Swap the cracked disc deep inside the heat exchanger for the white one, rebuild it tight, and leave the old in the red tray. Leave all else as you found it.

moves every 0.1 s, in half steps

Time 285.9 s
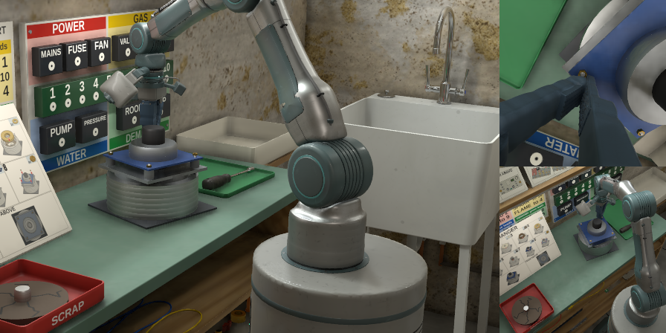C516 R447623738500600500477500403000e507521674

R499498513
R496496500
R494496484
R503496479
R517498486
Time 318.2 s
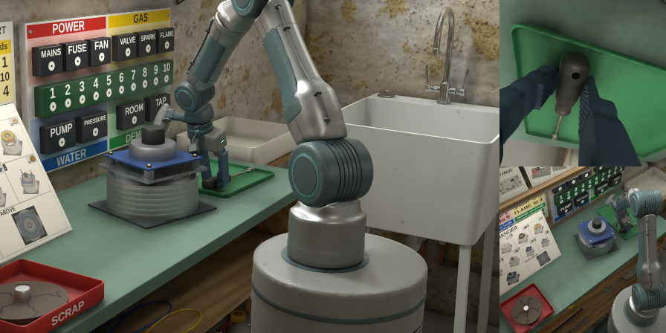C516 R484653758515596525414500551032e512525684

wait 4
R501484498
R502468495500498500500
R511436481496490500500
R520412459491480500500
R539404432485466500500
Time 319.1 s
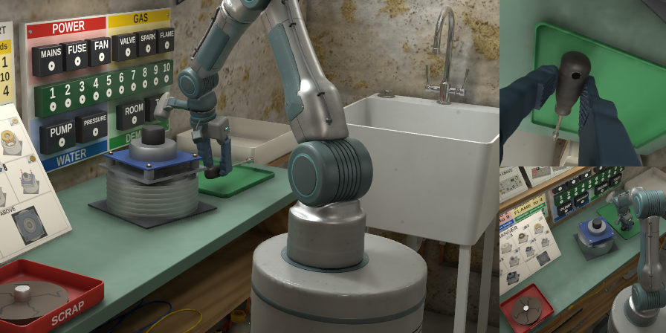C516 R485645756514596524412501547032e517519678

R552412413477452498500
R559424412473446497500
R560430419472444494500
R562432429474444490500
R562432438475444487500
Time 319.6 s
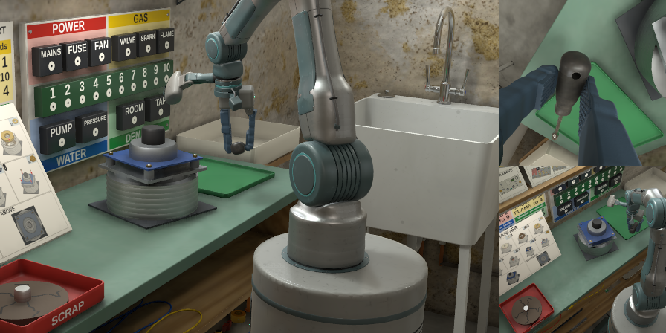C516 R499623735509599508400509500032e532508660

R558432449477442483500
R554434458478442481500
R549434469478442480500
R544434476481442478500
R535434485484442477500
